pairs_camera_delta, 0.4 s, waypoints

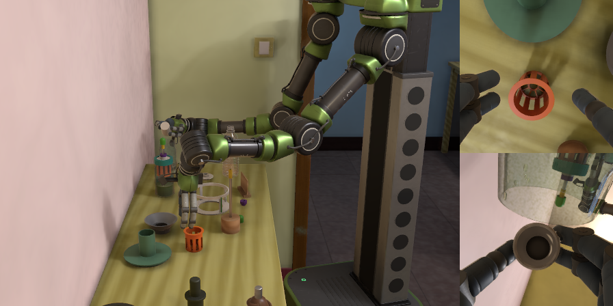R -237 -90 2171, -22 15 -96, 93 33 -16, 27, tips 0 -23 145, 12 22 146, -12 21 146. L -129 183 1650, -10 96 26, -25 -28 93, 68, tips 0 43 145, 12 -42 146, -12 -42 146. Camera 823, 0 -94 -33

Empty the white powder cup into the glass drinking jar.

R: position x=+1 y=+3 z=-8 rotation rx=+18.4 ry=+2.3 rz=+8.6 grip=-14 thumb thumb_x=+0 thumb_y=+10 thumb_z=-3 index index_x=+0 index_y=-9 index_z=-3 middle middle_x=+0 middle_y=-10 middle_z=-3 | L: position x=+0 y=+0 z=+0 grip=+1 thumb thumb_x=+0 thumb_y=+0 thumb_z=+0 index index_x=+0 index_y=-1 index_z=+0 middle middle_x=+0 middle_y=-1 middle_z=+0
